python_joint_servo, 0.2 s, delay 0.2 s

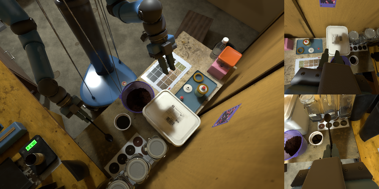R joints -11 -9 99 22 -49 -32, 505 -69 183, 59 40 -70, 57 -82 0, 8. L joints 17 -9 139 0 -91 0, 453 331 382, 61 19 -77, 30 -95 0, 22. Torso joints 814. Base. Camera 719 146 952, -32 9 -94, 28 96 0
right.servo_j([-0.192, -0.154, 1.733, 0.382, -0.862, -0.551])
right.gripper.move(0.008)
left.servo_j([0.298, -0.150, 2.434, -0.004, -1.588, 0.003])
left.gripper.move(0.022)
torso.move(0.814)
base.move(0.000, 0.000, 0.000)

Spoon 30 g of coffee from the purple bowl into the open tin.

right.servo_j([-0.192, -0.153, 1.729, 0.383, -0.858, -0.553])
right.gripper.move(0.000)
left.servo_j([0.298, -0.150, 2.431, -0.004, -1.584, 0.003])
torso.move(0.771)
